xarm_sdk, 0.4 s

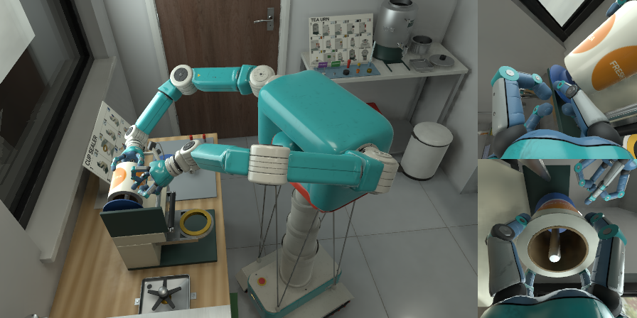R 598 -254 309, 41 91 1, 65 -29 70, 103, tips 0 -58 123, 59 0 124, 0 59 124, -58 0 123. L 605 -114 390, 87 -26 -41, -31 -95 -5, 6, tips 0 0 123, 19 0 91, 0 -19 91, -19 0 91. Base. Camera 660 670 1190, -34 -63 -70, -87 49 -3
right.set_servo_cartesian([598.1, -254.3, 308.8, 89.5, -45.3, 156.4])
right.set_gripper_position(696)
right.move_thumb(0.0, -57.6, 123.4)
right.move_index(58.5, 0.0, 123.6)
right.move_middle(0.0, 59.1, 123.5)
right.move_ring(-58.0, 0.0, 123.5)
left.set_servo_cartesian([604.7, -114.4, 390.3, -172.7, -65.6, -24.6])
left.set_gripper_position(39)
left.move_thumb(0.0, -0.1, 123.2)
left.move_index(19.3, 0.0, 90.8)
left.move_middle(0.0, -19.3, 91.2)
left.move_ring(-19.3, 0.0, 90.8)
base.move(0.0, 0.0, 0.0)

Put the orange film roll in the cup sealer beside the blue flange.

right.set_servo_cartesian([600.0, -244.4, 307.2, 88.1, -45.1, 157.3])
right.set_gripper_position(595)
right.move_thumb(0.0, -27.4, 120.5)
right.move_index(14.6, -2.0, 116.5)
right.move_middle(1.0, 13.1, 116.5)
right.move_ring(-13.0, -2.0, 115.5)
left.set_servo_cartesian([606.6, -113.7, 384.5, -172.7, -65.6, -24.6])
left.move_thumb(0.0, 0.7, 122.9)
left.move_index(19.4, 0.0, 90.7)
left.move_middle(0.0, -19.2, 91.0)
left.move_ring(-19.4, 0.0, 90.7)
